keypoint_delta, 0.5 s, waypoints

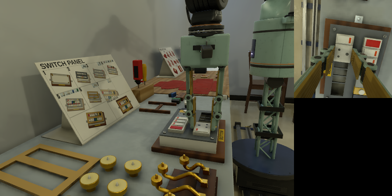R 156 223 538, 0 100 0, -93 0 37, 43. Base. Camera 304, -1 26 96, 100 5 0

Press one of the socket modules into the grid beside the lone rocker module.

R501516502491499502508499495 B500501500
